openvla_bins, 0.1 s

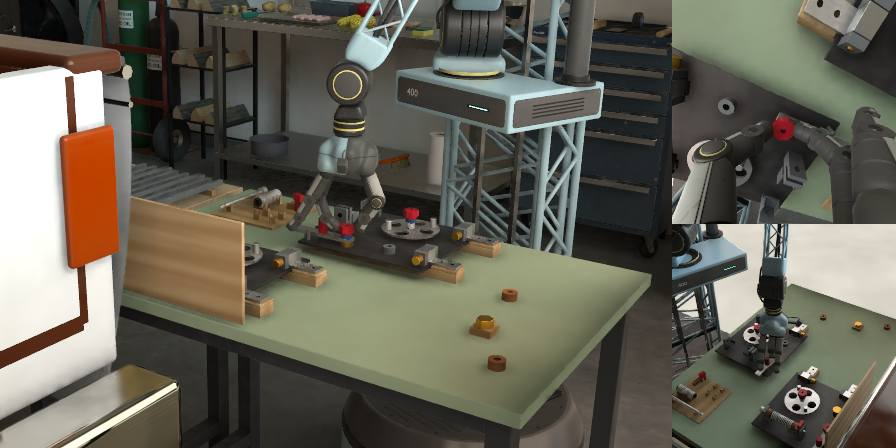R 21 -4 1916, -2 95 31, -98 -8 17, 24, tips 0 -25 175, 30 102 174, 0 22 177, -30 99 175. Base. Camera 674, 2 -95 -32

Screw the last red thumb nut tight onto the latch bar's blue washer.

128 128 128 128 128 128 16 128 125 129 128 126 129 128 133 130 128 128 128 128 128 128
